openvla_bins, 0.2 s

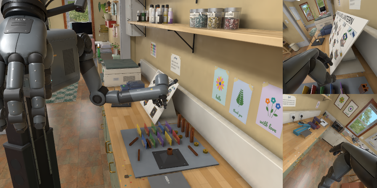R -160 16 357, 0 95 33, 19 32 -93, 96, tips 17 -13 122, 29 106 123, 6 107 125, -18 107 121. L 128 69 1381, 30 86 42, 51 23 -83, 31, tips 17 -23 123, 26 -70 125, 6 -70 124, -13 -41 67. Base. Camera 660, 0 -95 -32

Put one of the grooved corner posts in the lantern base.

128 128 128 128 128 128 255 128 128 128 128 128 128 128 128 128 128 128 128 167 137 122 116 96 105 81 128 128 128 128 128 128 128 128 128 128 128 128 128 128 128
